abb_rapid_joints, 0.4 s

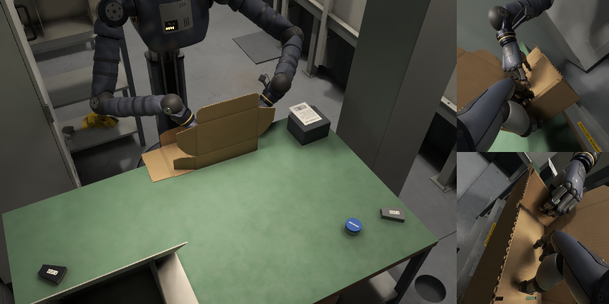R joints 27 25 -38 105 42 -69 -34, 517 -68 17, 28 -9 -95, 32 95 1, 51, tips 13 1 124, 14 91 126, 6 43 74, -10 40 66, -21 39 60. L joints 48 40 -59 91 97 -58 -63, 514 94 42, 11 -19 -97, 5 98 -19, 30, tips 15 -25 123, 21 -70 125, 4 -70 124, -12 -68 122, -27 -70 109. Torso joints 762. Base. Camera 1567 -478 1150, -63 30 -71, 43 90 0
T_ROB_R: MoveAbsJ [27.0,25.0,-38.4,105.0,42.3,-68.7,-33.5], vmax, fine, tool0;
T_ROB_R: g_MoveTo 51.4;
T_ROB_R: Set_thumb [13.2,0.8,124.5];
T_ROB_R: Set_index [14.0,91.0,126.0];
T_ROB_R: Set_middle [6.4,43.4,74.4];
T_ROB_R: Set_ring [-9.8,40.2,66.3];
T_ROB_R: Set_little [-21.3,38.8,59.8];
T_ROB_L: MoveAbsJ [48.5,40.4,-59.3,90.9,97.1,-58.3,-63.4], vmax, fine, tool0;
T_ROB_L: g_MoveTo 30.3;
T_ROB_L: Set_thumb [15.0,-24.8,123.3];
T_ROB_L: Set_index [20.6,-69.9,124.6];
T_ROB_L: Set_middle [3.7,-70.3,124.1];
T_ROB_L: Set_ring [-12.5,-67.9,122.0];
T_ROB_L: Set_little [-27.2,-70.1,109.5];
Set_torso [761.8];
Set_base [0.0,0.0,0.0];

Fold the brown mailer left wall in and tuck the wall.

T_ROB_R: MoveAbsJ [26.5,25.1,-38.6,102.7,43.3,-67.2,-35.2], vmax, fine, tool0;
T_ROB_R: g_MoveTo 5.9;
T_ROB_R: Set_thumb [16.0,31.7,122.6];
T_ROB_R: Set_index [16.5,61.3,123.9];
T_ROB_R: Set_middle [6.4,43.5,69.7];
T_ROB_R: Set_ring [-9.8,40.2,61.7];
T_ROB_R: Set_little [-20.3,39.9,55.7];
T_ROB_L: MoveAbsJ [48.6,39.7,-59.5,89.9,97.1,-58.4,-63.8], vmax, fine, tool0;
T_ROB_L: g_MoveTo 12.2;
T_ROB_L: Set_thumb [16.1,-38.5,120.2];
T_ROB_L: Set_index [20.6,-63.6,123.5];
T_ROB_L: Set_middle [3.7,-68.3,124.1];
T_ROB_L: Set_ring [-12.5,-67.3,121.9];
T_ROB_L: Set_little [-27.1,-69.9,109.5];
Set_torso [760.6];
